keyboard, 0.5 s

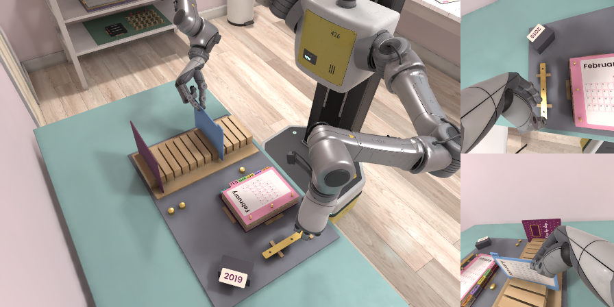R -88 700 820, 38 71 -60, -85 0 -53, 0, tips 18 45 134, 18 57 135, 7 47 76, -11 44 67. L 202 759 471, 24 83 50, 34 -56 76, 32, tips 15 -27 134, 25 -75 135, 7 -75 135, -11 -44 71. Base. Camera 853, 0 75 67, 100 -1 0

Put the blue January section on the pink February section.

R> d2 r116 s2 e1 l1 thumb -1 0 1 middle 0 0 -6 ring 0 1 -5
